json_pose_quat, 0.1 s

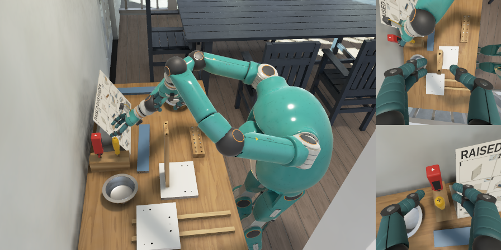R 742 -130 251, 77 -3 -63, -11 -99 -9, 55, tips 0 -36 145, 12 35 146, -12 36 146. L 505 -1 479, 10 -29 -95, -99 2 -11, 44, tips 0 31 145, 12 -30 147, -12 -30 147. Base. Camera 568 958 1283, -11 -72 -68, -99 12 4
{"right": {"position": [0.742, -0.130, 0.251], "rotation": [0.015, -0.901, 0.071, -0.428], "gripper": 0.055, "thumb": [0.000, -0.036, 0.145], "index": [0.012, 0.035, 0.146], "middle": [-0.012, 0.036, 0.146]}, "left": {"position": [0.505, -0.001, 0.479], "rotation": [0.067, 0.687, -0.710, 0.142], "gripper": 0.044, "thumb": [0.000, 0.031, 0.145], "index": [0.012, -0.030, 0.147], "middle": [-0.012, -0.030, 0.147]}, "base": [0.000, 0.000, 0.000]}

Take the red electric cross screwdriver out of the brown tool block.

{"right": {"position": [0.752, -0.125, 0.232], "rotation": [0.004, -0.893, 0.012, -0.451], "index": [0.012, 0.036, 0.146]}}
